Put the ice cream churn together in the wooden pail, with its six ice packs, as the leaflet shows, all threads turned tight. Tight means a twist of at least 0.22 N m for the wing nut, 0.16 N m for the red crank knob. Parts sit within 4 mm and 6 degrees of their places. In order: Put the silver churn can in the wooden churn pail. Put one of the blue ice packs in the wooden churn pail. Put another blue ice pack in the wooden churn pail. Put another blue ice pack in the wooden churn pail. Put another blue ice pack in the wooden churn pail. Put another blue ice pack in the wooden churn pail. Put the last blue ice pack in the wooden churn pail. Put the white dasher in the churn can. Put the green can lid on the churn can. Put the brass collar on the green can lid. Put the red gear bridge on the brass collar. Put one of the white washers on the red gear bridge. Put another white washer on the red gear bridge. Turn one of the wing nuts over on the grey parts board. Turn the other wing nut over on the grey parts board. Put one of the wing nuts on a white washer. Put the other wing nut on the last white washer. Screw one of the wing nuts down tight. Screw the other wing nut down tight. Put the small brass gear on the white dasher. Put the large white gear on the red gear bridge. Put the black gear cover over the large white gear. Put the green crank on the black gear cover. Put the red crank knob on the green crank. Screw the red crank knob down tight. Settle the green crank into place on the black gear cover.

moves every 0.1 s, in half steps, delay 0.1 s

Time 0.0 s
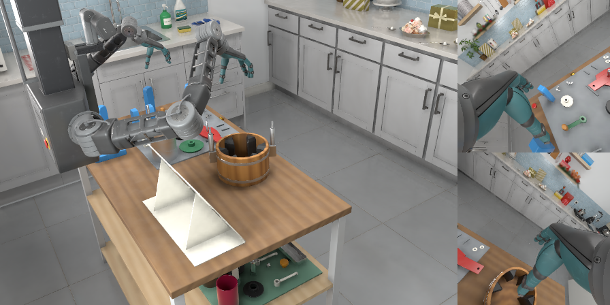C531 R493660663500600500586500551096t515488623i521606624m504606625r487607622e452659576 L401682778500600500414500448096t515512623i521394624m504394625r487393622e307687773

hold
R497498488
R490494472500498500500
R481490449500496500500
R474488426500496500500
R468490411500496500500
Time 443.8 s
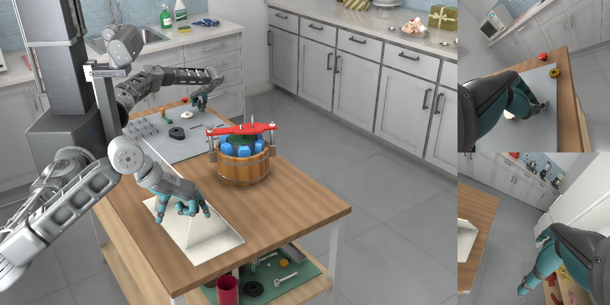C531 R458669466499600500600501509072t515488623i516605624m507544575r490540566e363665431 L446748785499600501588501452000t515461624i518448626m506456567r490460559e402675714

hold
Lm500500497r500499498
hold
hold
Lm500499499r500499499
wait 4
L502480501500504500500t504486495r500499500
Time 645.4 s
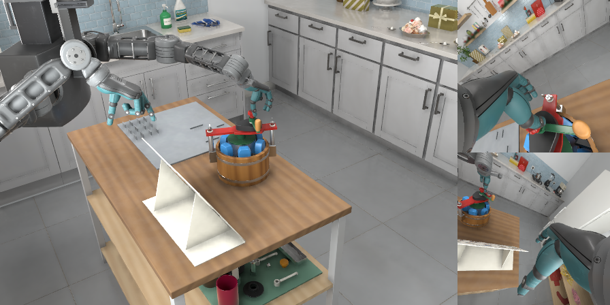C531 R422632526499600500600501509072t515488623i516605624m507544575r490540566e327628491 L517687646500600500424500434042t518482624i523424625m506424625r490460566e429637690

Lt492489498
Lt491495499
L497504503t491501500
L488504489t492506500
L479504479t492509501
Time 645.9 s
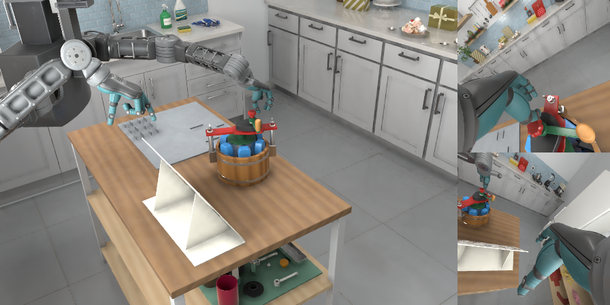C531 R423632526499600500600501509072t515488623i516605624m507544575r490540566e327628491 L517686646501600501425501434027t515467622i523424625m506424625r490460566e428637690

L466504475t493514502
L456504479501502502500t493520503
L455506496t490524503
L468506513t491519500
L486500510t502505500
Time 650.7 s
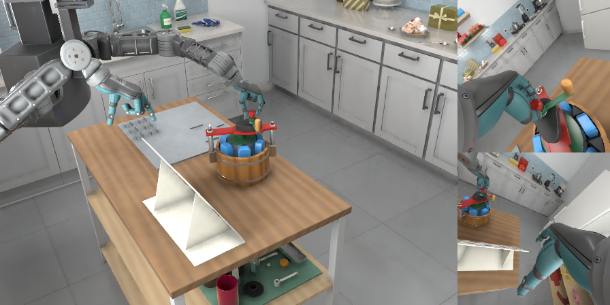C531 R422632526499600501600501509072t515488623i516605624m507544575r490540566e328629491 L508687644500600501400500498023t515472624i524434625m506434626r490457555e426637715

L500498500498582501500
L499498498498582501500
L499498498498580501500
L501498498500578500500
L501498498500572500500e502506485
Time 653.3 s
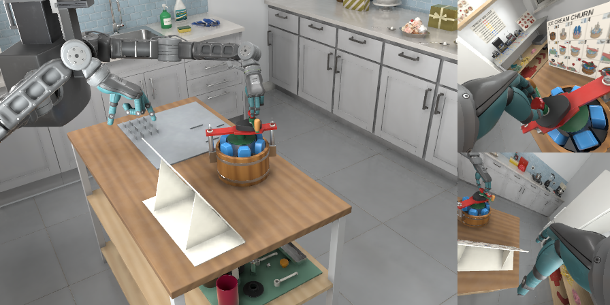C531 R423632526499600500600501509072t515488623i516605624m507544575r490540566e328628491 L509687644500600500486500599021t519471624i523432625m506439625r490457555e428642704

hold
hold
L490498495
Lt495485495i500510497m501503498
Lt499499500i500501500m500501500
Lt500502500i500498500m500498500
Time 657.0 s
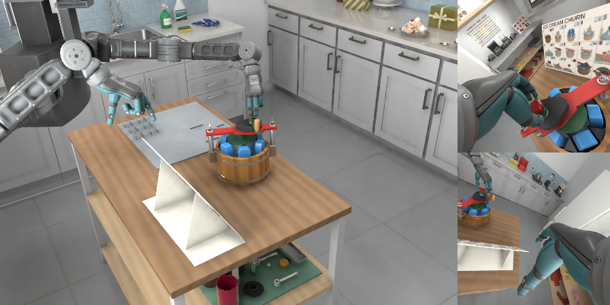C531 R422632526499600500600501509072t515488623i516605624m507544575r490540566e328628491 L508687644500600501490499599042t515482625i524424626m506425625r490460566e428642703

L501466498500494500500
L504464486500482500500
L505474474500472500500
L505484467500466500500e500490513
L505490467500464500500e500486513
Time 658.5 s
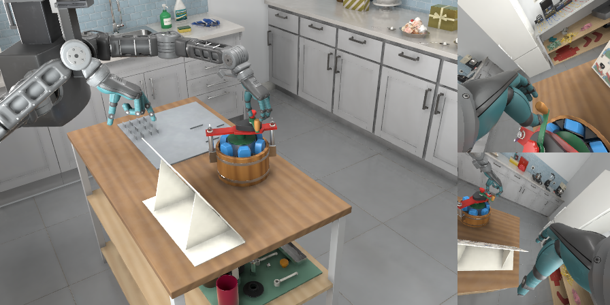C531 R422632526499600500600501509072t515488623i516605624m507544575r490540566e328628491 L512683624500600501424499565041t515481625i524425626m506426625r490460566e428637702

L500522500e500502500
hold
hold
hold
hold
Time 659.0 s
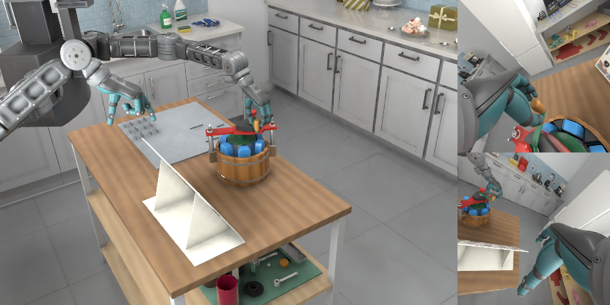C531 R422632526499600500600501509072t515488623i516605624m507544575r490540566e328628491 L512687624500600501423500564041t515481625i524425626m506426625r490460566e428638701

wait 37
Lt500494500i500506500m500505500
hold
Li500506500
Lt500495499i500506499m500505500
Lt500495500i500506500
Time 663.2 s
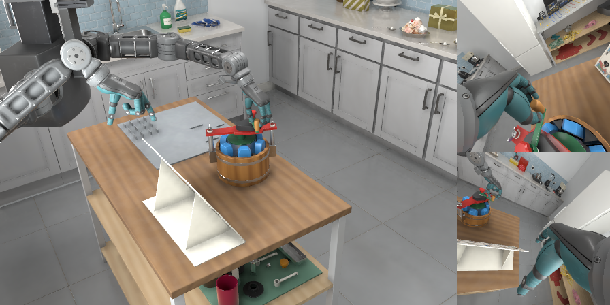C531 R422632526499600500600501509072t515488623i516605624m507544575r490540566e328628491 L512687624500600501423500564030t515476625i524432626m506430625r490460566e428638701

Lt500495500i500505500m500505500
Lt500496500i500504500m500505500
Lt500495500i499500500m500505500
Lt500500499m500505500
Lm500505500
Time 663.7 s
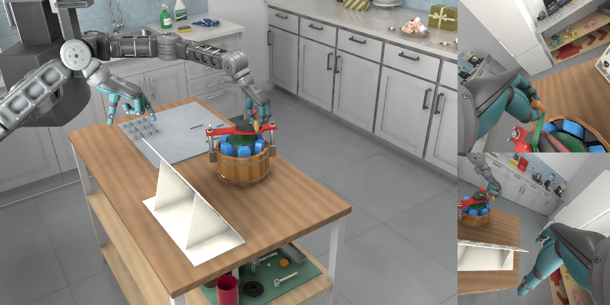C531 R422632526499600500600501509072t515488623i516605624m507544575r490540566e328628491 L512687624500600501423500564019t515470625i524435626m506437625r490460566e428638701

Lt500495499i500505499m500501499
Lt500491498m500501499r500500497
Lt500492499m500499499
Lm500501499
Lr500500497
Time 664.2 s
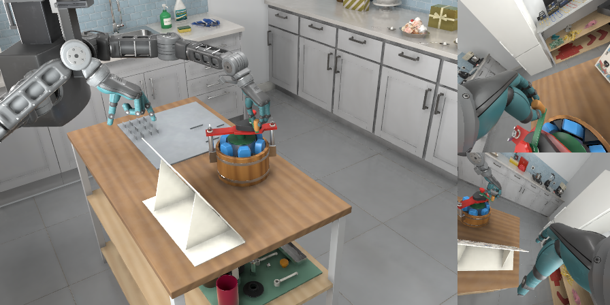C531 R422632526499600500600501509072t515488623i516605624m507544575r490540566e328628491 L512687624500600501423499564017t515470624i524436626m506439625r490460563e428638701

hold
Lt501493498i499505499r500500497
Lr500499498
Lt501492498r500499498
hold
Li499505498r500499498
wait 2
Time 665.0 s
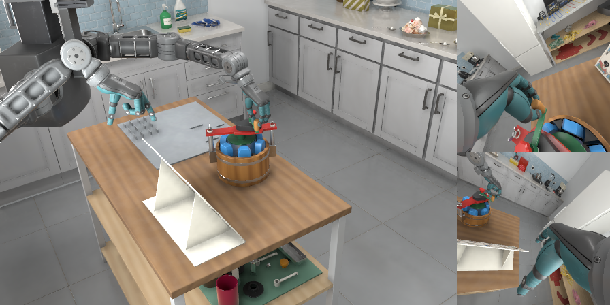C531 R422632526499600500600501509072t515488623i516605624m507544575r490540566e328628491 L512687624500600501423499564017t515470624i524436625m506439624r490458557e428638701

Lr500499499
L500500500
Lt501491498i499506499
hold
hold
Lr500500499
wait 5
L498500499
L494500500
L494500500
L494502500
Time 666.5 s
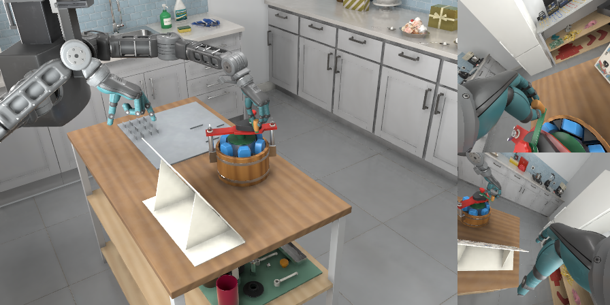C531 R422632526499600500600501509072t515488623i516605624m507544575r490540566e328628491 L511687624500600501423500564017t515469624i524436626m506439624r490457556e428638702

hold
hold
L500500500t503492498i499507498
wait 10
Lt504491498m500501500
hold
hold
hold
hold
hold
hold
hold
Lt503494499i499505499
Lt501499500i500501500m500501500
Lt500502500i500498500m500498500
Lt500504500i500496500m500496500
Lt500506500i500493500m500493500r500500501
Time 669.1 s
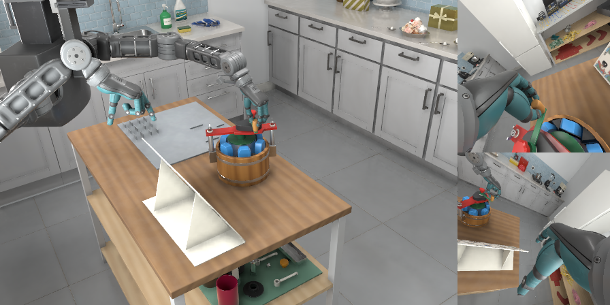C531 R422632526499600500600501509072t515488623i516605624m507544575r490540566e328628491 L511687624500600501423500564020t515471625i524435626m506438625r490457556e428638703

Lt500509499i500491499m500490500r500501505
Li500494499r500503506
Lt500504500r500502507
Lr500501505
Li500501500r500500504
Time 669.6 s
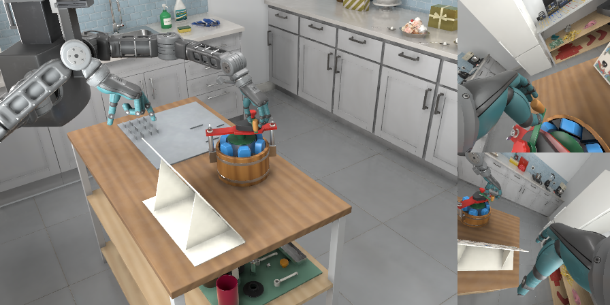C531 R422632526499600500600501509072t515488623i516605624m507544575r490540566e328628491 L511687624500600501423500564038t515480624i524426625m506427625r490460563e428638703

hold
hold
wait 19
L500480500
L500456500
L498428499
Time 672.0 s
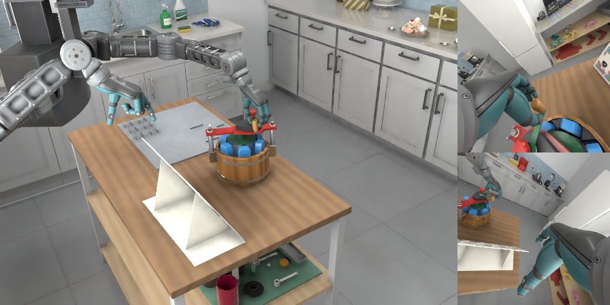C531 R422632526499600500600501509072t515488623i516605624m507544575r490540566e328628491 L511686624500600501423499564038t515480625i524427625m506427625r490460566e428637703

L494412500
L482404501
L465406502e495452524
L443422504
L426444505
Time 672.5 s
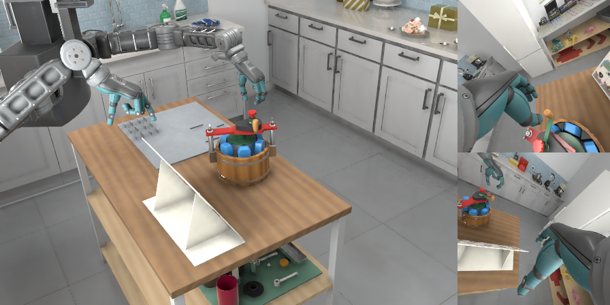C531 R422632526499600501600501509072t515488623i516605624m507544575r490540566e328628491 L505660624501600501423500564038t515480625i524427625m506427625r490460566e427625708

L423474506
L431496506
L447510503
L463514500e494496521
L482510501e497498511
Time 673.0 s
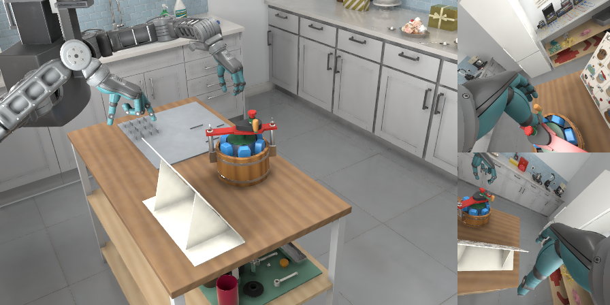C531 R422632526499600501600501509072t515488623i516605624m507544575r490540566e328629491 L487656625501600501423500564038t515480625i524427625m506427625r490460566e425623719

L494504502e499502504
hold
hold
hold
hold
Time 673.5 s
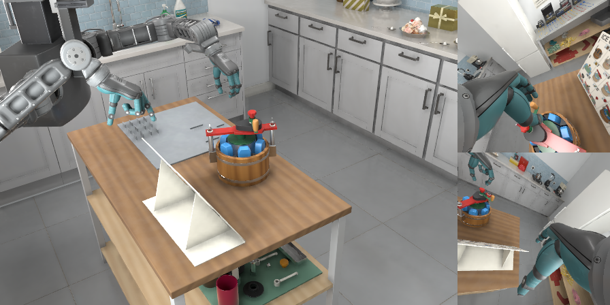C531 R422632526499600500600501509072t515488623i516605624m507544575r490540566e328628491 L486657625500600501423500564038t515480625i524427625m506427625r490460566e425624720

hold
hold
hold
hold
hold
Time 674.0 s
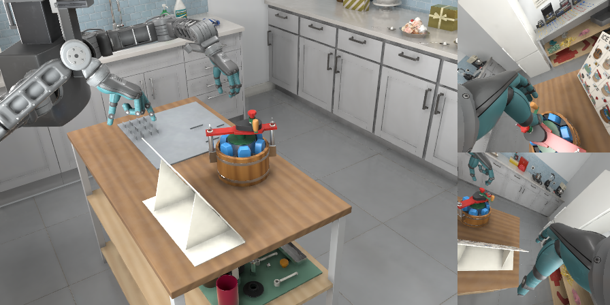C531 R422632526499600500600501509072t515488623i516605624m507544575r490540566e328628491 L486657625500600501423500564038t515480625i524427625m506427625r490460566e425624720

hold
hold
hold
hold
hold
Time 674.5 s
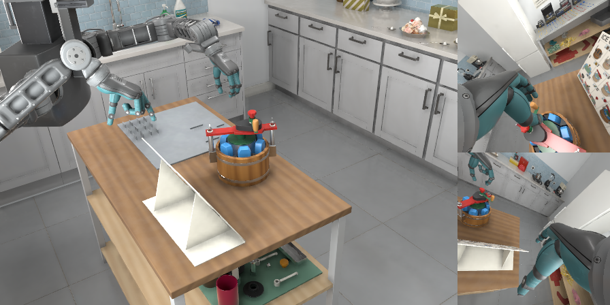C531 R422632526499600500600501509072t515488623i516605624m507544575r490540566e328628491 L486657625500600501423500564038t515480625i524427625m506427625r490460566e425624720

done
